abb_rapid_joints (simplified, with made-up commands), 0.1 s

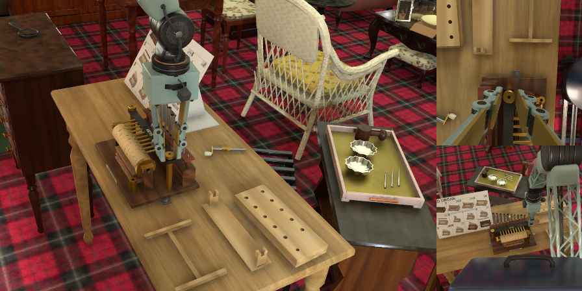R joints 8 39 112 0 29 90, 729 -98 926, -1 0 -100, -99 13 1, 31. Torso joints 154. Camera 295 -1013 1648, 44 69 -57, 86 -50 7
MoveAbsJ [7.9,39.2,112.5,-0.4,28.7,90.1], v10, fine, tool0;
g_MoveTo 30.6;
Set_torso [154.0];

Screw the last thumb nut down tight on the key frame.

MoveAbsJ [7.9,39.2,112.6,-0.7,28.5,68.8], v20, fine, tool0;
